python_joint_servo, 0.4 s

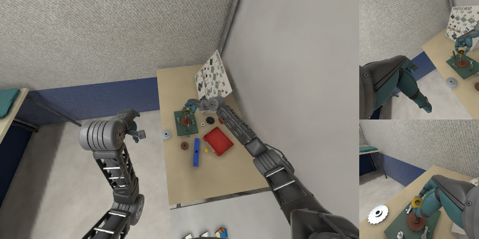R joints 33 27 -36 77 63 -52 7, 618 -119 164, -14 45 -88, 95 32 1, 16, tips 15 23 124, 15 66 125, 7 44 64, -10 41 57. L joints 17 -7 -15 134 -13 -116 7, 451 140 380, 0 0 -100, -100 0 0, 96, tips 15 12 123, 21 -106 124, 4 -106 125, -13 -107 122. Torso joints 553. Base. Head -9 63. Camera 223 -9 847, 45 -7 -89, -15 -99 0
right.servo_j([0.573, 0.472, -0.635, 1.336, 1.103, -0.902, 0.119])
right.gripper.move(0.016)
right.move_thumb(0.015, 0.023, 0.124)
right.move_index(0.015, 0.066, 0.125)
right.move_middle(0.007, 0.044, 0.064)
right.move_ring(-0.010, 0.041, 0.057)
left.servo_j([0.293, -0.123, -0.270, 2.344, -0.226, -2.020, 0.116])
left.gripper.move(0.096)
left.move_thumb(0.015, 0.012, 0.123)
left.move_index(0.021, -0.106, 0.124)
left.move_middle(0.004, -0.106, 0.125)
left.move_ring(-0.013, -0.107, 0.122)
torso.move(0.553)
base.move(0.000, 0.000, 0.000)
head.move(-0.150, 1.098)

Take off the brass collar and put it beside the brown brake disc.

right.servo_j([0.396, 0.596, -0.621, 1.693, 0.986, -0.919, 0.340])
right.gripper.move(0.002)
right.move_thumb(0.017, 0.042, 0.120)
right.move_index(0.018, 0.048, 0.120)
right.move_middle(0.007, 0.044, 0.063)
right.move_ring(-0.010, 0.043, 0.056)
head.move(-0.150, 1.097)
